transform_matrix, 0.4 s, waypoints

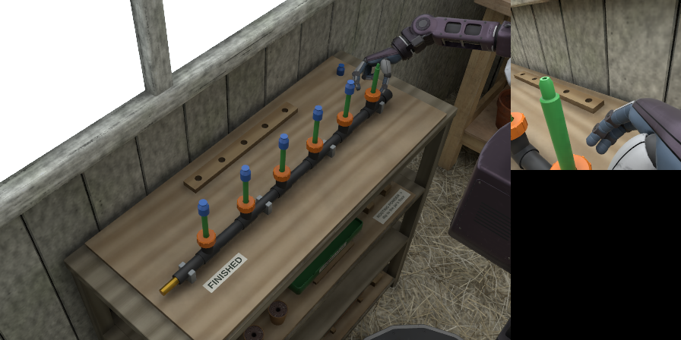R 512 -255 973, -26 66 -71, 93 36 0, 45, tips 9 7 104, 20 64 105, 6 65 105, -9 33 56, -18 33 50. Base. Camera -68 817 1960, 45 -50 -74, -74 -67 1
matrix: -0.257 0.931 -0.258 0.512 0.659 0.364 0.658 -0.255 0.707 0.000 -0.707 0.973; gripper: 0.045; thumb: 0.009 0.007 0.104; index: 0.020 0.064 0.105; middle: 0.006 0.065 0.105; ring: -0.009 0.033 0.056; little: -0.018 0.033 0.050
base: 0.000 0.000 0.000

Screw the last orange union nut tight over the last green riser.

matrix: -0.256 0.932 -0.255 0.487 0.658 0.361 0.661 -0.231 0.708 0.001 -0.706 0.972; gripper: 0.035; thumb: 0.015 0.018 0.105; middle: 0.006 0.066 0.105; ring: -0.008 0.034 0.055
base: 0.000 0.000 0.002
